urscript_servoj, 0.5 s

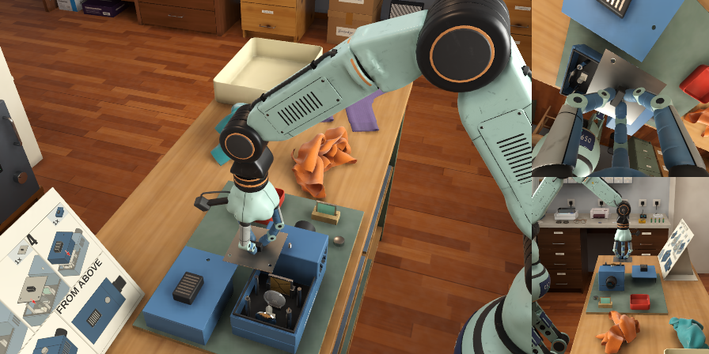R joints -7 21 102 -2 50 92, 467 57 969, -1 0 -100, 11 -99 0, 13, tips 0 -16 147, 11 7 146, -11 8 145. Torso joints 265. Base. Camera 136 634 1679, 36 -68 -64, -89 -45 -2
servoj([-0.1224, 0.3622, 1.7758, -0.0270, 0.8727, 1.6005])
rq_move(232)
set_thumb([0.000, -0.016, 0.147])
set_index([0.011, 0.007, 0.146])
set_middle([-0.011, 0.008, 0.145])
set_torso([0.265])
set_base([0.000, 0.000, 0.0000])

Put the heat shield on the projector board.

servoj([0.0146, 0.5872, 1.3902, -0.0067, 1.0276, 1.4504])
rq_move(255)
set_thumb([0.000, -0.008, 0.144])
set_index([0.006, 0.003, 0.142])
set_middle([-0.007, 0.004, 0.143])
set_base([0.000, 0.000, 0.0001])
